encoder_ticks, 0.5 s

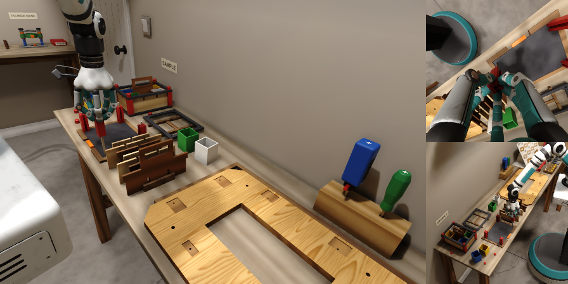R joints -44 34 105 3 43 51, 432 369 148, -4 1 -100, 99 -16 -4, 16, tips 0 -19 146, 14 -4 146, 8 12 145, -7 12 145, -16 -5 145. Torso joints 798. Base. Camera 118 -327 484, 68 54 -51, 65 -76 7
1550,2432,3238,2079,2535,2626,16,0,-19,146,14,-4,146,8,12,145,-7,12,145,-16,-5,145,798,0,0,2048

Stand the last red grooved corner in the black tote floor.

1550,2465,3236,2081,2505,2623,1,0,8,128,-17,-3,124,9,-9,135,-7,-11,133,16,2,120,798,0,0,2048
